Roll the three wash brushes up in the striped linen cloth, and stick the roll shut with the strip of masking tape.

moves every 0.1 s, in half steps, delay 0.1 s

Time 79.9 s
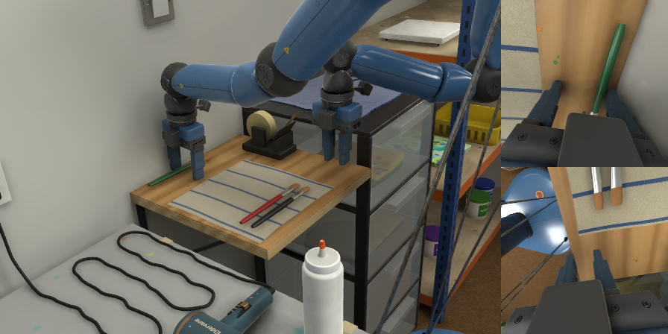C527 R541634512500600500424500565027e618595516 L455647535495600505426493567068e512570476

hold
hold
L497502501502500501460
L498502499500500500460
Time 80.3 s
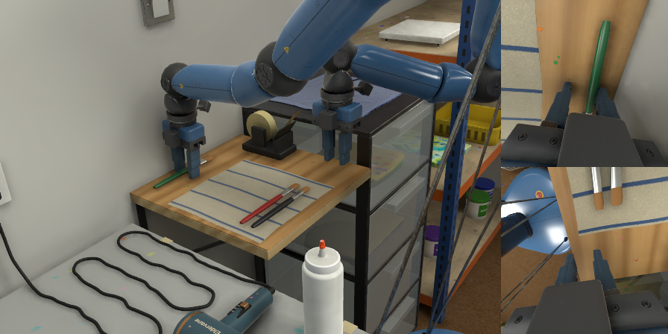C527 R541634512500600500424500565027e618595516 L455648535495600504426494567040e512570476

L500500500500500500500
hold
hold
hold
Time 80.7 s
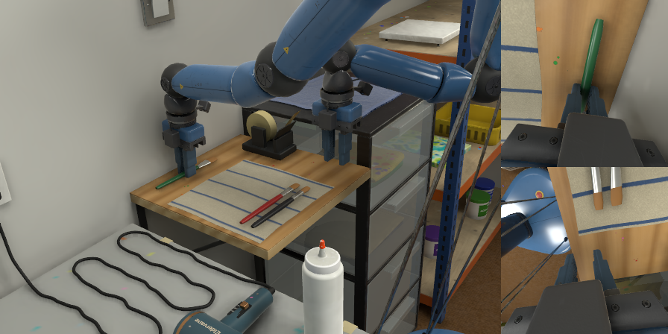C527 R541634512500600500424500565027e618595516 L455648535495600505426494567013e512570476

L500500500
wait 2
L505476496500512500500
L513458489499528502500
L531468476496560503500
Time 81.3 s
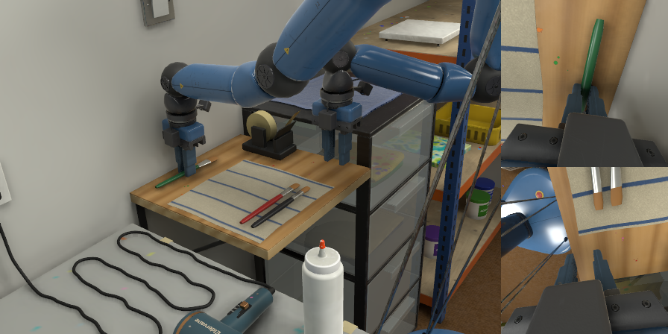C527 R541634512500600500424500565027e618595516 L455646534495600505428493569013e513572475

L547488464495590502500
L552498458493604501500
L552502458492606502500
L552502460495606502500
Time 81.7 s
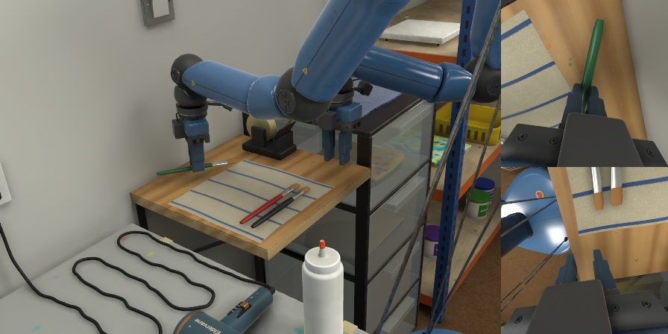C527 R541634512500600500424500565027e618595516 L464641527496600504480495598013e521581467

L553502461495608502500
L552500460495608502500
L552500460495606502500
L552500460496606500500
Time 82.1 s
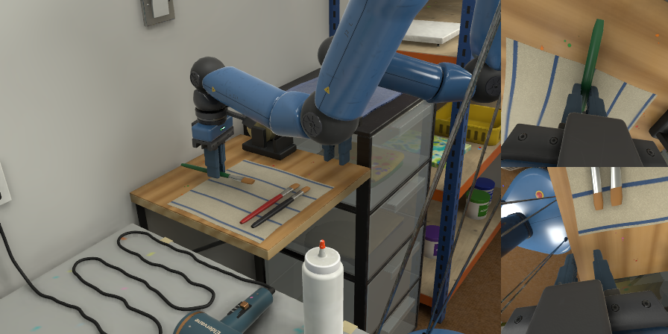C527 R541634512500600500424500565027e618595516 L474642520497600503549499587013e531588458

L552502458494608499500
L552502460496606500500
L551500461497606501500
L552500460496608498500
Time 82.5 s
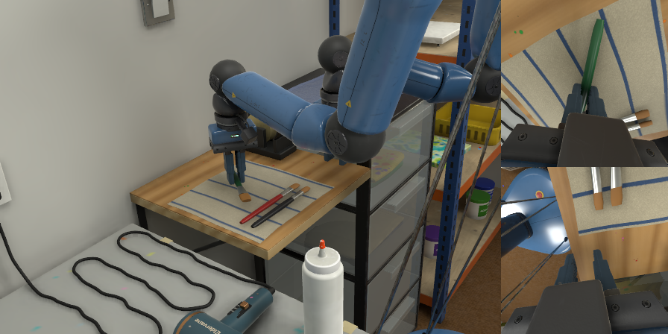C527 R541634512500600500424500565027e618595516 L486642509498600501599501515013e540592449

L549502461496604498500
L541508466498580499500
L536516472498554499500
L528522479498528499500
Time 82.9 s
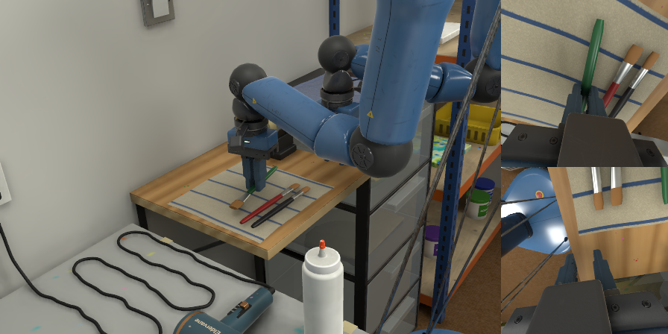C527 R541634512500600500424500565027e618595516 L497643501499600500584501445013e548595440

L520524484500510500510
L509516491500502500505
hold
L505510496
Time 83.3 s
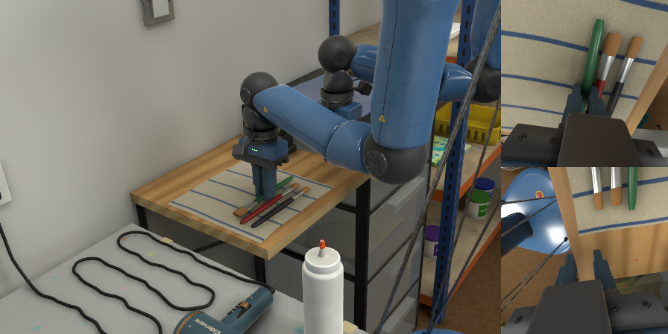C527 R541634512500600500424500565027e618595516 L501646498499600500575501434013e552595436

hold
hold
hold
hold
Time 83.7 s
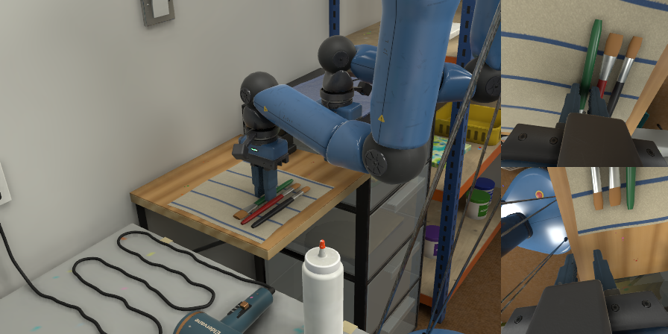C527 R541634512500600500424500565027e618595516 L501646498499600500575501434017e552595436

R493502492 L506486485
R483506482501500498497 L509464466501498498505
R462514457 L511466433
R444522435 L517488402500498500506
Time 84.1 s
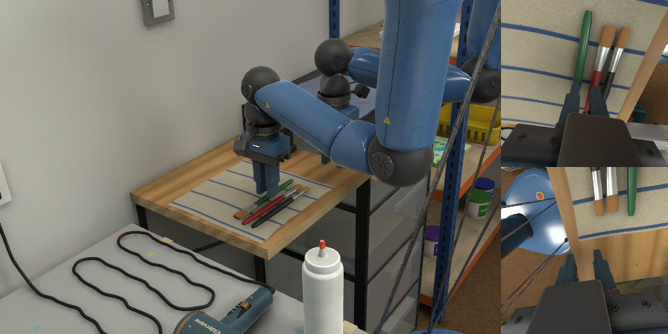C527 R538636509501600500424500565027e616595516 L502641493499600500576501434018e553595434

R441530432 L518504396
R450532441 L514512412
R471522466 L509510450
R490506493499500502500 L503504486
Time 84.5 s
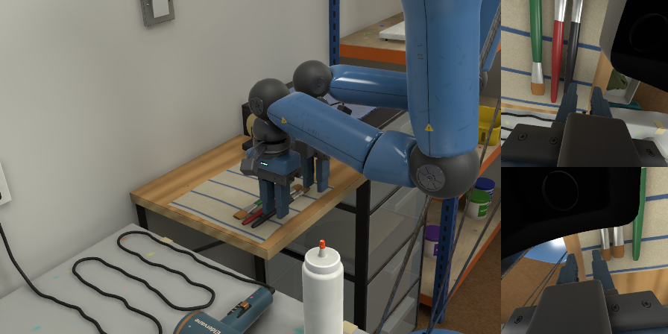C527 R526642495501600501424500565024e604594513 L505642472500600500576500435024e566595423

R499500502
hold
hold
hold
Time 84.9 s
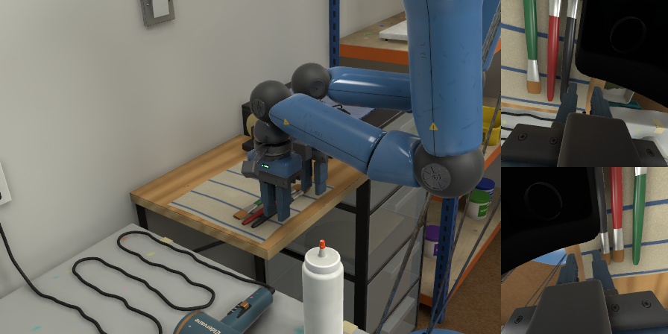C527 R526643495500600500424500565024e603593513 L506642472500600500576500435024e567594422

hold
hold
R499516502 L502516501
R499530502 L500530500
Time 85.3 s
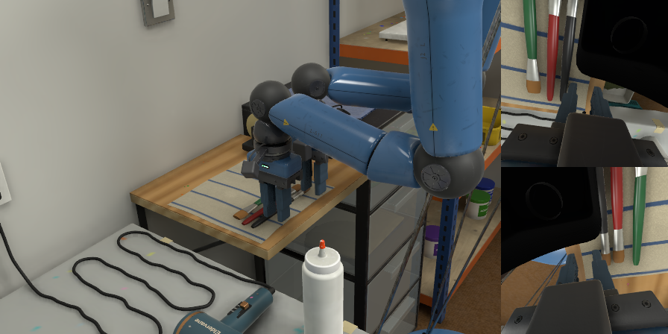C527 R526643495500600500424500565024e603593513 L505643472500600500576500435024e567594422

R500528500 L501528498
R500520500 L501520498
hold
R503506499
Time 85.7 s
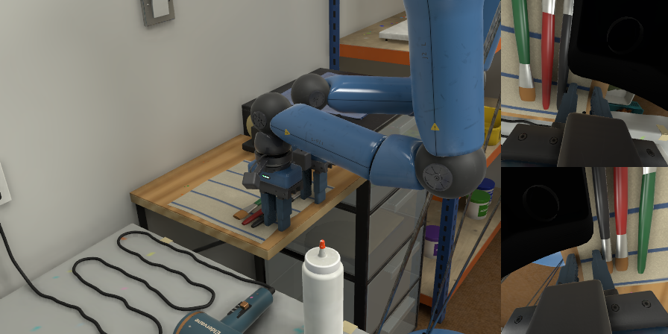C527 R526648495500600500424500565024e603593513 L506648472499600500576501435024e568594422

R502506501501500498475 L500506500500500500476
hold
hold
hold
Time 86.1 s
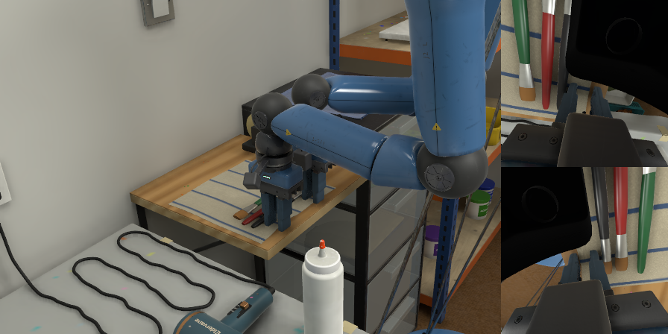C527 R526648495500600501424499565018e603593513 L506648472499600501576501435024e568594421

hold
hold
hold
hold
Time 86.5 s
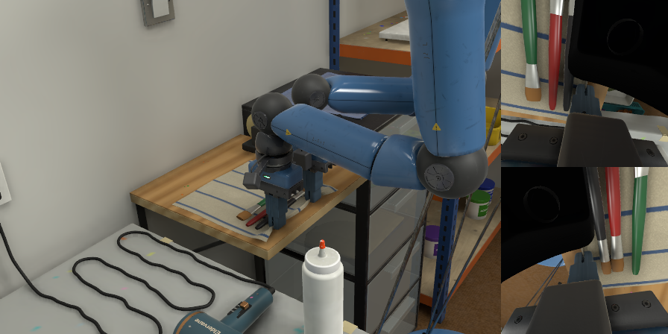C527 R526648495500600501424499565001e603594513 L505648472499600501576501435002e568594421

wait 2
R497484505 L496484503
R490464510 L489464508
R477458517 L478458520
R471468525 L470468527
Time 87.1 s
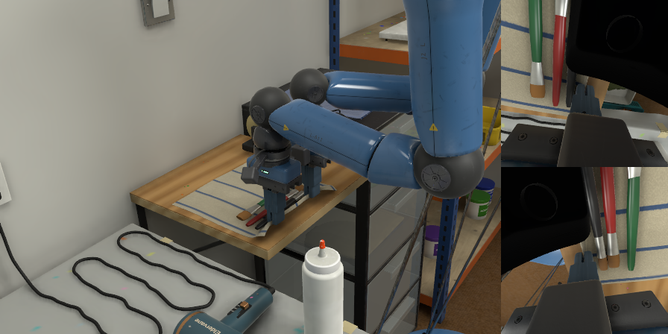C527 R525645496500600501424500565001e602593513 L505645472499600500576501435002e567594422

R465486531 L465486531
R461502534 L462502532
R462516532 L462516532
R467522527499500502512 L466522529500500500512
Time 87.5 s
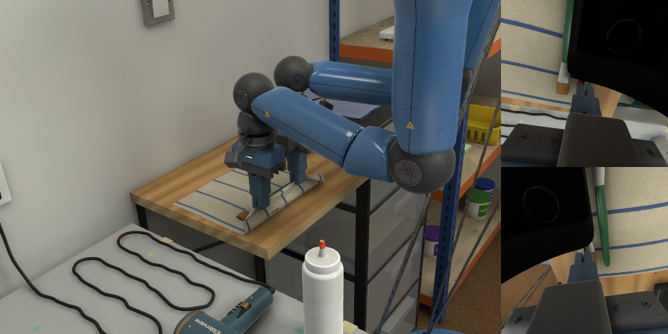C527 R517640503501600501424500565001e595592513 L497640479499600500576500435002e558595429

R482516517 L480514516
L493504505
R500498500
hold
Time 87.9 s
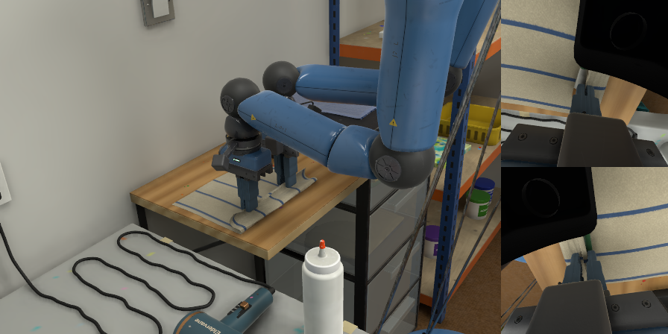C527 R513644507500600500424500565013e592591514 L492644483500600500576500435008e554595433

hold
R497500501502500501500 L499500502
R488498509506500506500 L490496510504500505500
R480494516509500509500 L479492518509500509500
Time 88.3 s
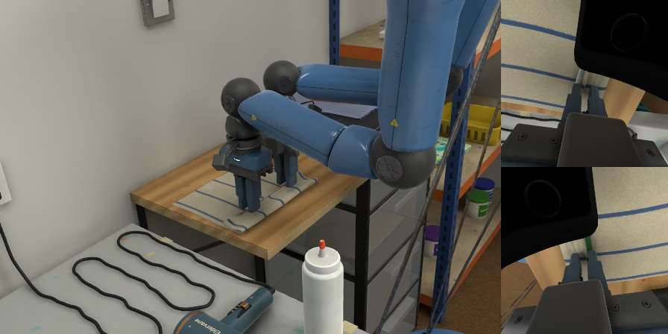C527 R513643507500600500424500565013e592590514 L492644483499600500576500435014e554595433

R486494513507500508500 L484494512507500508500
L495498504
hold
hold
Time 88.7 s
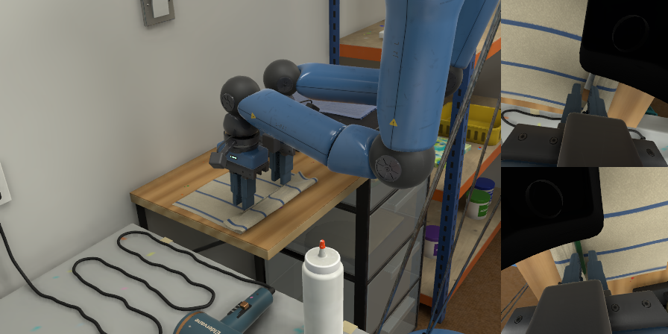C527 R510643509495600505424493565013e592591514 L489643486495600504576507435014e554595433

R483482514498500499503 L484482512500500500503
R466466529497500496507 L466466529498500499507
R440474552497500496500 L440476552497500496500
R420492568496500495513 L419494570497500494506
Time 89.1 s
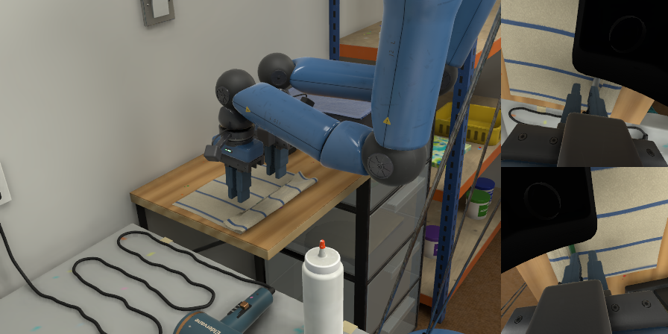C527 R507640511495600504424493565013e588589515 L487640488494600504576507435014e549595437

R409500576496500495500 L408498577496500495500
R412502573496500495500 L412502575496500495500
R435516556 L435516556497500496500
R461528534500500500500 L461526534498500499500
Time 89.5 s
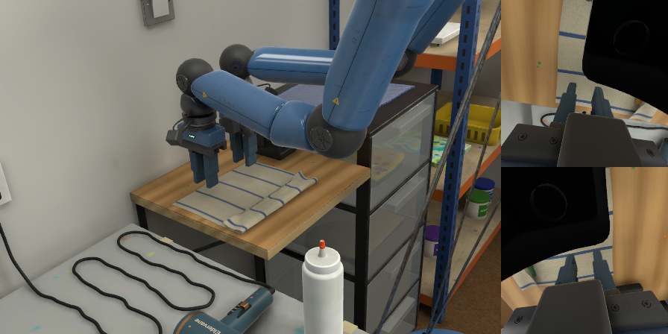C527 R488638528500600501424499565026e568578521 L467638505499600501576501435026e529589454

R486520513500500500500 L484520512
hold
hold
hold
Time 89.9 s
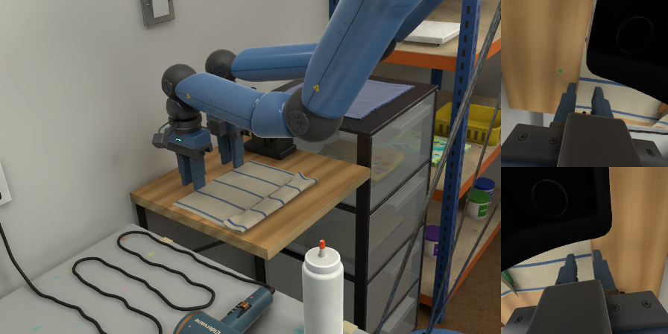C527 R483642533501600500424500565026e561572524 L462642509500600500576500435026e523585458

R501516503 L503516504
R503530504 L504530505
R504528502 L504528502
R502518501 L502518501
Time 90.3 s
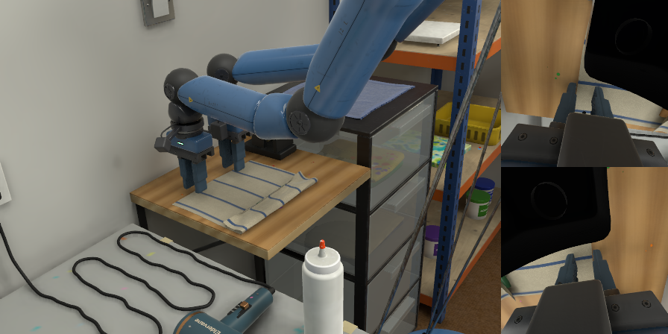C527 R483646533500600500424500565026e561572524 L462646510500600500576500435026e524585458

R503508499 L503510499
R503504499
L500504500500500500503
L500504500500500500503
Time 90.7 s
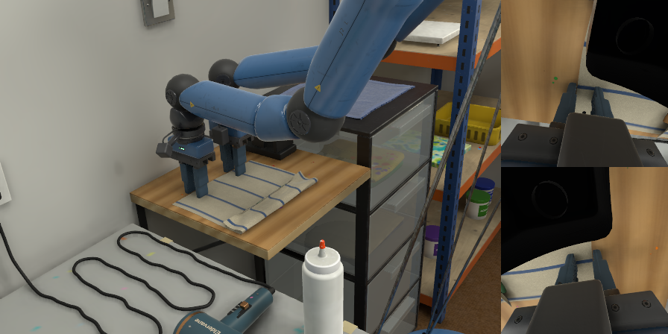C527 R483648533500600500424500565026e561572524 L463648510499600500576500435026e524585458

hold
R500504500500500500490 L500504500500500500474
R500504500500500500490
R500504500500500500490
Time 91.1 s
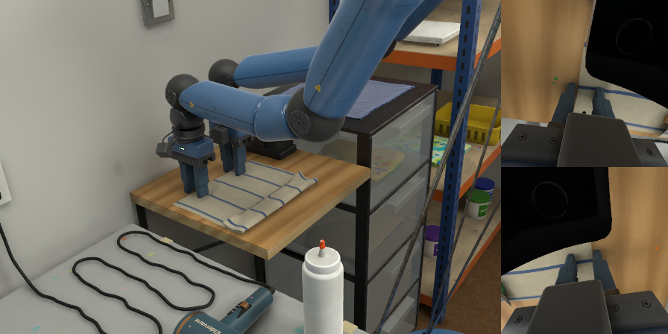C527 R483648533500600500424500565026e561572524 L462648510499600500576500435029e524585459

hold
hold
hold
R500504500500500500490
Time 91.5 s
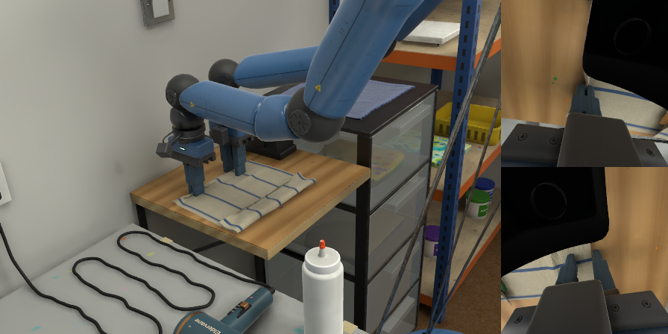C527 R483648533500600500424500565026e560572524 L463648510500600500576500435002e524585459

R500504500500500500492
R500504500500500500492
R500504500500500500495
hold
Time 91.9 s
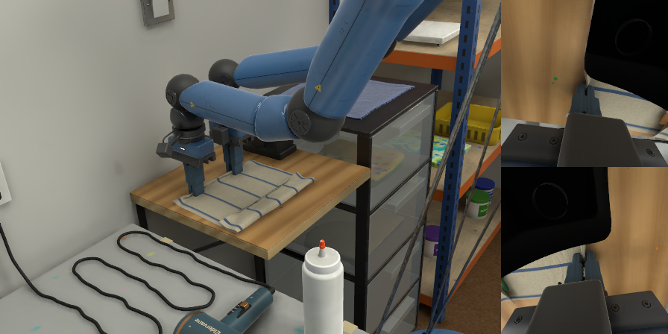C527 R483648533500600500424500565008e561572524 L463648510499600500576500435002e524585458

hold
hold
hold
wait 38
R511468492 L510468490
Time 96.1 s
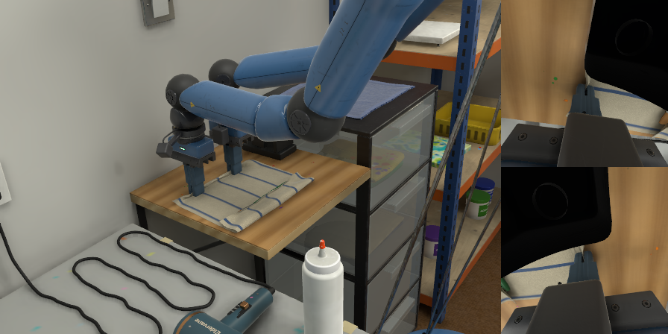C527 R483648533500600500424500565002e561572524 L463648510499600500576500435002e524585458

R524436481 L523434478
R540428465 L539428466
R554438454 L554440454
R563456448501500498500 L563456448
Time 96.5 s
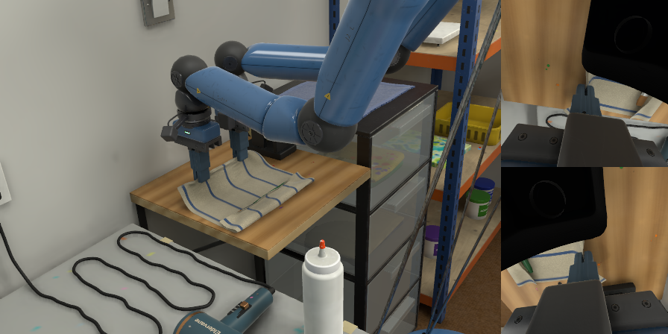C527 R489636528500600500424500565002e568578522 L469636505499600500576501435002e528588454

R566474445 L566472445
R568488441 L568486441
R568494441 L569496440500500500500
R569502440 L570502438
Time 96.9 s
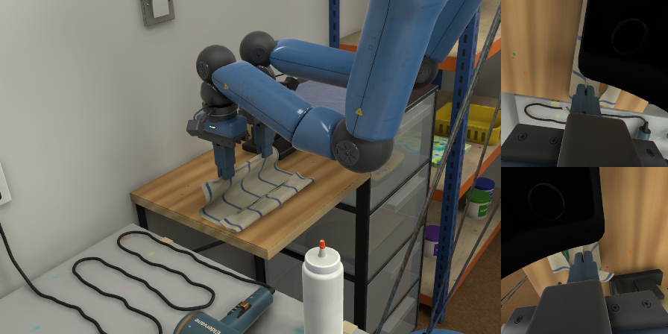C527 R504630515500600501424500565002e581586517 L483630492499600500576501435002e541593444

R571508441499500497500 L572508439
R571516441495500493500 L571516441497500496500
R568526441490500490500 L570526442493500492500
R567534443489500487500 L568534441491500488500
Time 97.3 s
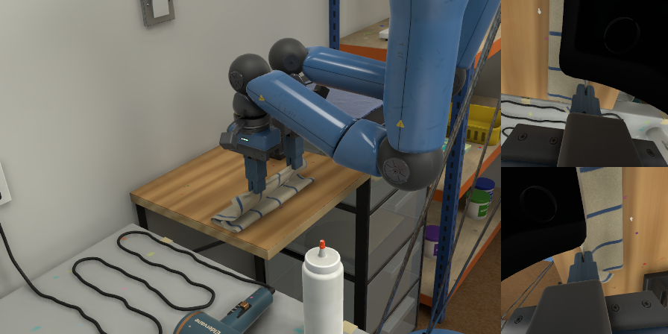C527 R519633502503600498424504565002e593591513 L499633479500600499576500435002e556595431

R567538443489500487500 L566538442489500487500
R564544446491500488500 L564544446487500486500
R558546452491500491512 L558546452488500484512
R534530471494500494500 L534530471
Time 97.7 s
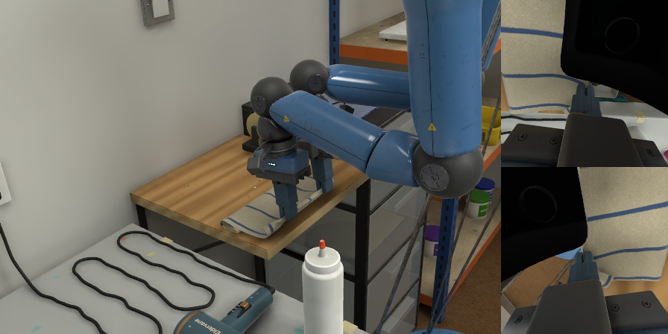C527 R533642490512599491425515565002e603593513 L513642467510599491575486435002e567594422

R512510491 L512510491497500496500
L500500500
hold
hold
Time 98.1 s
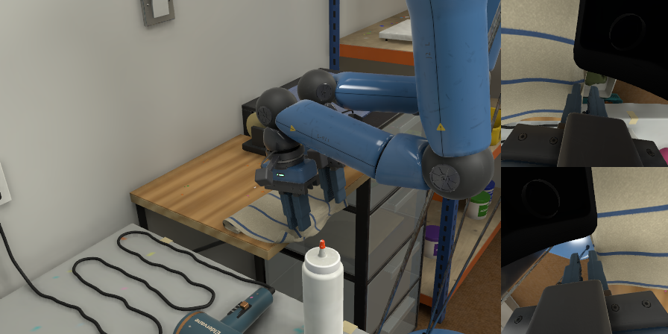C527 R536645488513598489425517564014e606594513 L516644464513598489575483436014e570594420

hold
hold
hold
hold
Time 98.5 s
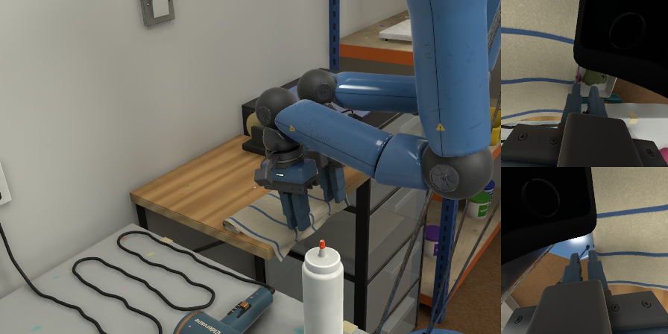C527 R536644488513598489425517564014e606594513 L516644464513598489575483436014e569594420

hold
hold
hold
hold
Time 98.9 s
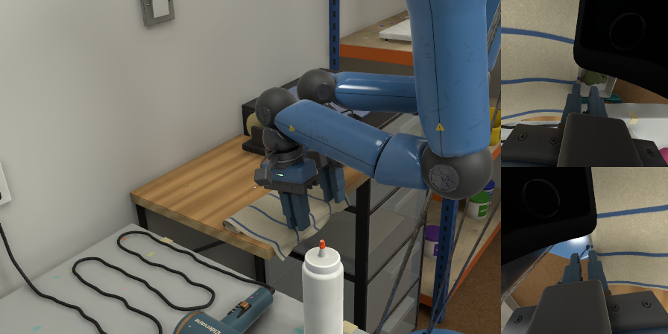C527 R536645488513598489425517564014e606594513 L516644464513598489575483436014e569594420

hold
hold
hold
hold
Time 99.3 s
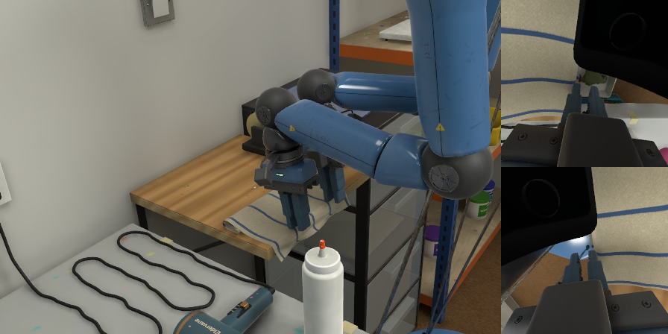C527 R536644488513598489425517564014e606594513 L516644464513598489575483436014e569594420

hold
hold
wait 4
R494478515504500502504 L485478503503500506504
R487460536506500506518 L462460507508500511518
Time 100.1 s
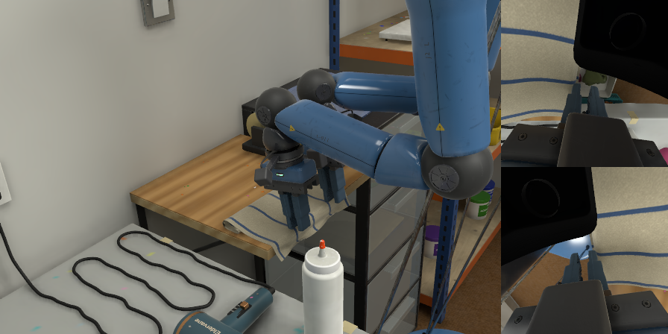C527 R536645488513598489425517564014e606594513 L516644464513598489575483436014e569594420

R475472571509500512500 L424472514511500513500
R468492601514500517521 L392492519511500513530
R465504611516500518500 L382504520513500514500
R466508600514500517500 L395506518512500516500
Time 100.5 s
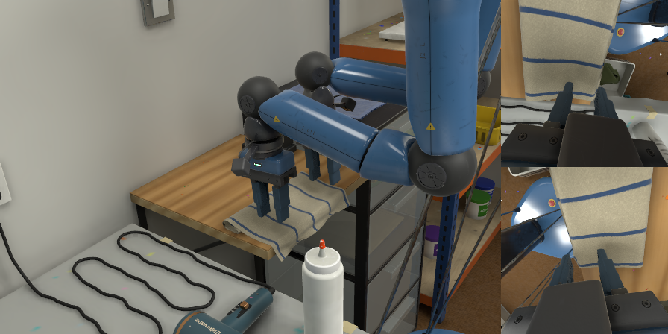C527 R531639502505600496424507565043e606594515 L500639467504600496576494435043e564595426

R481506560509500509500 L438504509508500511500
hold
hold
R501500498502500501500 L503500499
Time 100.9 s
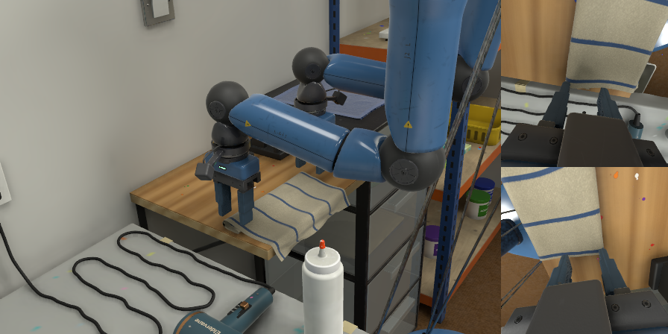C527 R527640516498600502424497565043e607594516 L486640469498600502576503435044e557595431

R500504500 L500504500
R499520502 L499520502
R500536500 L499536502
R500536500 L502536501
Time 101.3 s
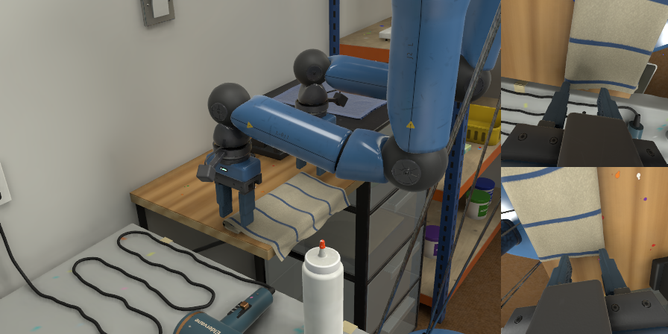C527 R527642516498600503424496565043e607594516 L486642469497600502576504435044e557595430

R501526498 L503526499
R500514500 L501514498
hold
hold
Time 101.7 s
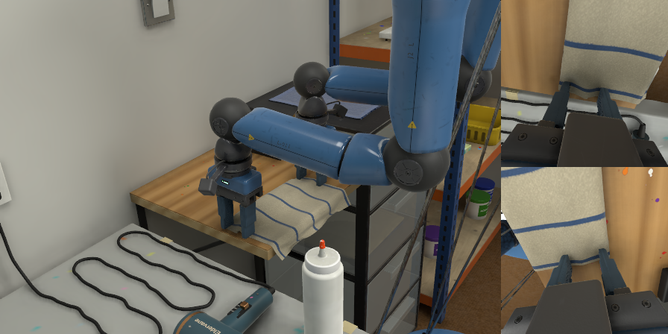C527 R527647516498600503424497565043e608594516 L486647469497600502576504435044e558595430

R500504500500500500490 L500504500500500500490
R500504500500500500490 L500504500500500500490
R500504500500500500490 L500504500500500500490
hold
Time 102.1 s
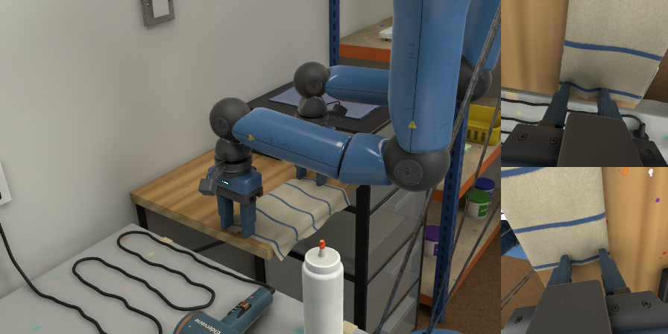C527 R527647516498600502424497565043e608594516 L486647469497600502576504435044e558595430

R500504500502500501490
R500504500502500501490 L500502500500500500490
R500504500500500500490 L500502500500500500490
R499504502500500500490 L499502502500500500490
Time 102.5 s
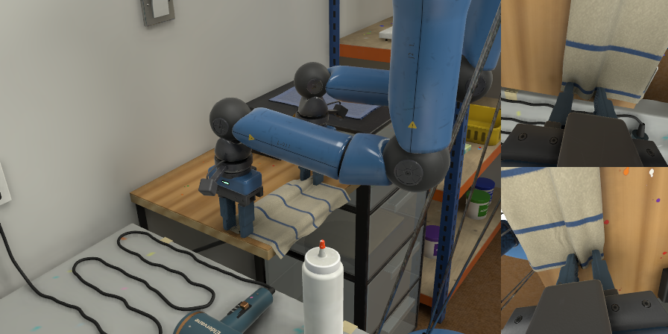C527 R527648516498600503424496565024e608594516 L486648469497600502576503435033e558595430

R499504502500500500490 L500502500500500500490
R502504501500500500493 L500502500500500500490
R502504501500500500493 L500502500500500500492
L500502500500500500493
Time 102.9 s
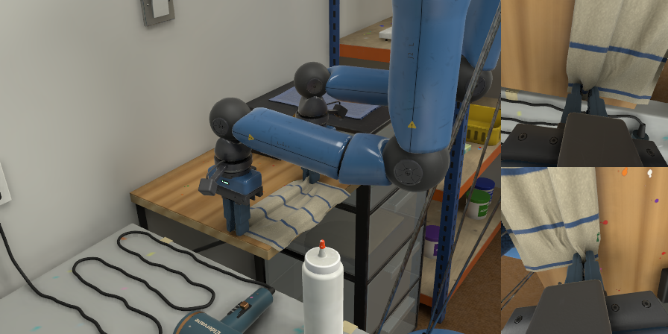C527 R527647516497600502424496565007e608594516 L486647469497600502576504435014e558595430

R502504501501500498500
L501502498500500500495
hold
hold
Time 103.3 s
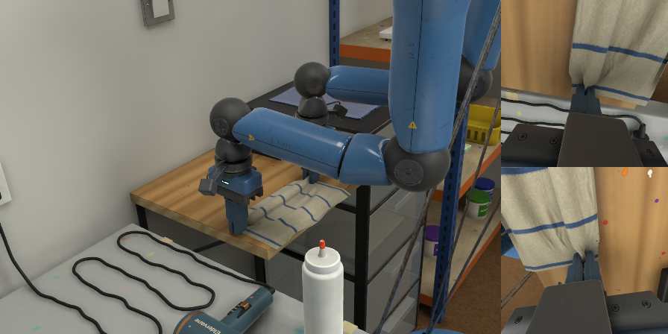C527 R527647516497600503424496565006e608594516 L486647469497600503576504435003e558595430

hold
hold
hold
hold
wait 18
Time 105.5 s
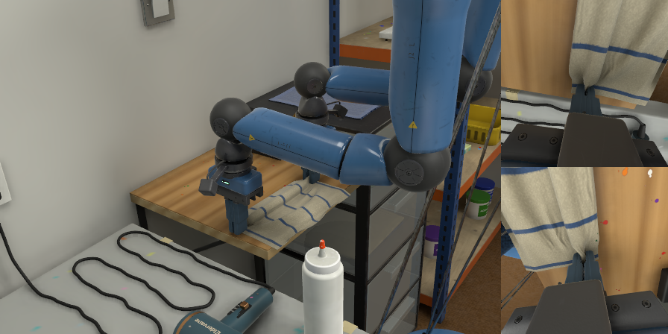C527 R527647516497600503424496565006e608594516 L486647469497600503576504435003e558595430

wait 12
R502500501 L498500499
R499486502 L496486503
R494470506 L493468505498500499500
R487450511497500496500 L487450511497500496500
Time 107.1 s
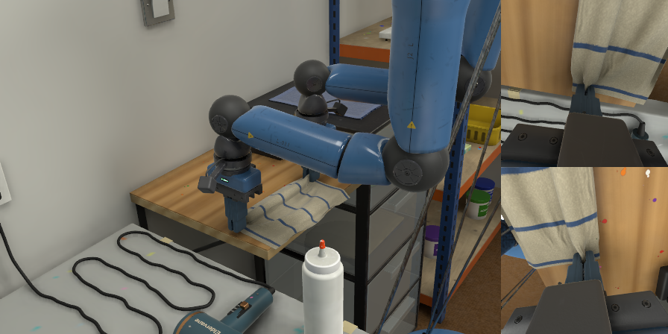C527 R527645516498600503424496565006e608594516 L486645470497600502576504435003e558595430

R482440516496500495500 L483440514496500495500
R487460511497500496500 L488460509
R495486504 L495486504
hold
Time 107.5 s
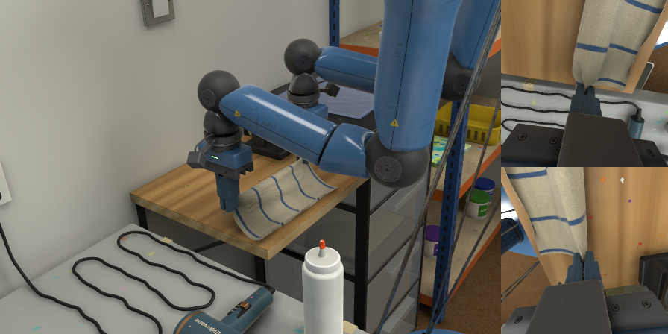C527 R524636519500600501424500565006e602593517 L483636472499600500576501435003e552595434

hold
hold
hold
hold
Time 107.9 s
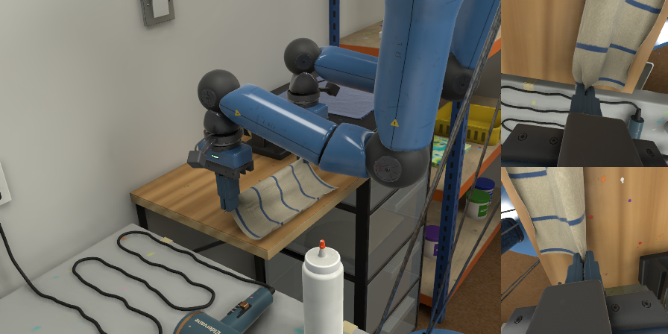C527 R524636518500600501424499565006e602593517 L483636472499600500576501435003e551595434

R479476518 L476476519
R454452539 L454452539501500503500
R434450555 L436450554503500504500
R424462564 L425462562504500505500
